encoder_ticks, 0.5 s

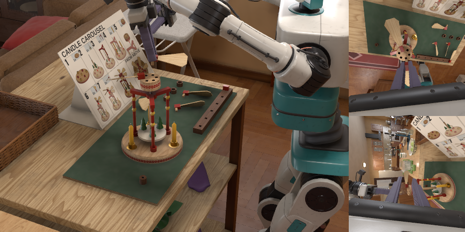R joints 79 53 -74 90 -39 42 -144, 578 -78 323, 29 92 -27, -18 -22 -96, 32. L joints 124 13 -118 56 -43 103 44, 502 115 336, -22 -5 -97, 10 -99 3, 11. Torso joints 364. Base. Camera 119 1633 1109, 17 -83 -53, -98 -20 0
2951,2646,1204,3074,1602,2530,411,32,3459,2194,711,2684,1564,3217,2545,11,364,0,0,2048

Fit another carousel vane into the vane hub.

2951,2646,1204,3075,1602,2530,411,32,3431,2178,749,2719,1458,3257,2204,7,364,0,0,2048
